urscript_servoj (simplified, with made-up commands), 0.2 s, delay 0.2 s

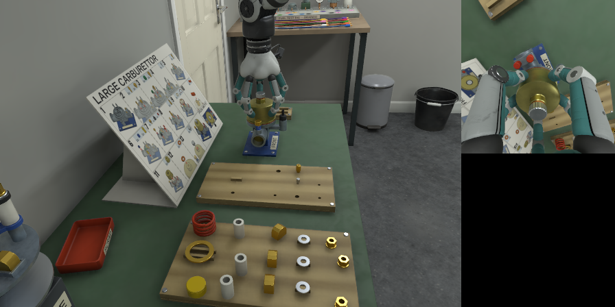R joints 16 42 83 0 55 -132, 655 -171 116, 0 0 -100, -44 90 0, 67, tips 0 -40 146, 39 -12 146, 25 34 146, -25 34 146, -39 -13 146. Torso joints 704. Base. Camera 298 615 492, 44 -74 -51, -88 -47 -7
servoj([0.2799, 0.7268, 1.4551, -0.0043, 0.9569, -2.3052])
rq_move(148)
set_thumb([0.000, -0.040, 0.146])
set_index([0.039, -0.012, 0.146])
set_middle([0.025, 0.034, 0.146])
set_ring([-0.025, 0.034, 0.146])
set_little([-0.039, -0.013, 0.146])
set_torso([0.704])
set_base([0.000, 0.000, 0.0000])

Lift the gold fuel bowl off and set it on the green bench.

servoj([0.2804, 0.7184, 1.4555, -0.0042, 0.9648, -2.3057])
rq_move(171)
set_thumb([0.000, -0.025, 0.141])
set_index([0.020, -0.006, 0.139])
set_middle([0.012, 0.017, 0.139])
set_ring([-0.012, 0.016, 0.139])
set_little([-0.020, -0.006, 0.140])
set_base([0.000, 0.000, 0.0001])
